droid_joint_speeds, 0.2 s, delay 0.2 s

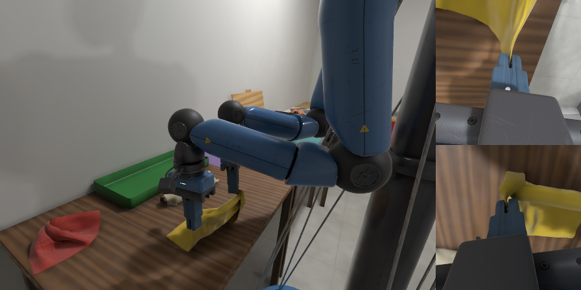R joints -54 3 101 5 -107 -142, 275 85 117, -10 0 -99, -29 96 3, 2. L joints 16 -21 123 -2 -108 -106, 270 278 117, -10 1 -99, -99 0 10, 2. Torso joints 777. Base. Camera -2 626 456, 50 -80 -32, -84 -54 4

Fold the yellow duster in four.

[0.11, 0.11, -0.31, 0.03, 0.11, -0.05, 0.98, -0.08, 0.14, -0.29, -0.03, 0.08, 0.08, 0.97, 0.000, 0.000, 0.000, 0.00]
